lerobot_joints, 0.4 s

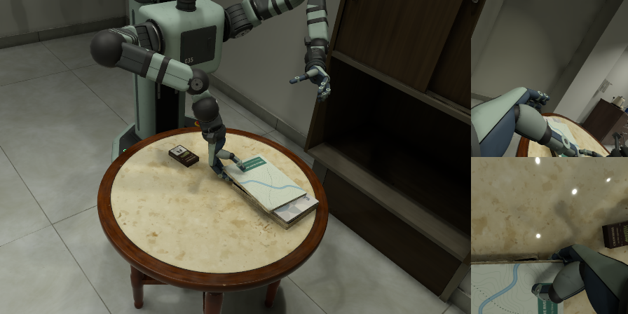R joints 120 42 55 104 50 -7 118, 564 -180 580, 72 49 -50, -41 -29 -87, 36, tips 13 14 104, 17 64 105, 3 62 105, -10 64 102. L joints 139 40 12 117 -44 10 9, 535 89 757, 10 -99 -13, -99 -9 -7, 81, tips 13 10 103, 18 -89 104, 3 -89 105, -11 -90 102. Torso joints 340. Camera 1216 -830 1340, -57 56 -61, 64 76 10
{"right_j1.pos": 120.1, "right_j2.pos": 41.5, "right_j3.pos": 54.9, "right_j4.pos": 103.5, "right_j5.pos": 49.9, "right_j6.pos": -7.4, "right_j7.pos": 118.4, "right_grip.pos": 45, "right_thumb_x.pos": 12.6, "right_thumb_y.pos": 14.1, "right_thumb_z.pos": 104.2, "right_index_x.pos": 17.4, "right_index_y.pos": 64.0, "right_index_z.pos": 105.4, "right_middle_x.pos": 3.3, "right_middle_y.pos": 61.9, "right_middle_z.pos": 105.2, "right_ring_x.pos": -10.5, "right_ring_y.pos": 64.0, "right_ring_z.pos": 102.3, "left_j1.pos": 139.0, "left_j2.pos": 39.6, "left_j3.pos": 12.1, "left_j4.pos": 116.7, "left_j5.pos": -44.1, "left_j6.pos": 10.3, "left_j7.pos": 9.2, "left_grip.pos": 100, "left_thumb_x.pos": 12.6, "left_thumb_y.pos": 10.3, "left_thumb_z.pos": 103.3, "left_index_x.pos": 17.8, "left_index_y.pos": -89.0, "left_index_z.pos": 104.3, "left_middle_x.pos": 3.3, "left_middle_y.pos": -89.5, "left_middle_z.pos": 105.3, "left_ring_x.pos": -10.6, "left_ring_y.pos": -90.1, "left_ring_z.pos": 102.1, "t1.pos": 339.9}

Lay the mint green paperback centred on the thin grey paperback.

{"right_j1.pos": 120.1, "right_j2.pos": 42.1, "right_j3.pos": 54.7, "right_j4.pos": 104.2, "right_j5.pos": 49.8, "right_j6.pos": -7.0, "right_j7.pos": 118.3, "right_grip.pos": 44, "right_thumb_x.pos": 13.0, "right_thumb_y.pos": 14.7, "right_thumb_z.pos": 104.3, "right_index_x.pos": 17.4, "right_index_y.pos": 63.8, "right_index_z.pos": 104.9, "right_middle_x.pos": 3.3, "right_middle_y.pos": 64.5, "right_middle_z.pos": 105.2, "right_ring_x.pos": -10.4, "right_ring_y.pos": 64.3, "right_ring_z.pos": 101.9, "left_j1.pos": 138.9, "left_j2.pos": 39.5, "left_j3.pos": 12.2, "left_j4.pos": 116.7, "left_j5.pos": -44.0, "left_j6.pos": 10.3, "left_j7.pos": 9.2, "left_grip.pos": 100, "left_thumb_x.pos": 12.6, "left_thumb_y.pos": 10.3, "left_thumb_z.pos": 103.3, "left_index_x.pos": 17.8, "left_index_y.pos": -89.0, "left_index_z.pos": 104.3, "left_middle_x.pos": 3.3, "left_middle_y.pos": -89.5, "left_middle_z.pos": 105.3, "left_ring_x.pos": -10.6, "left_ring_y.pos": -90.1, "left_ring_z.pos": 102.1, "t1.pos": 339.8}
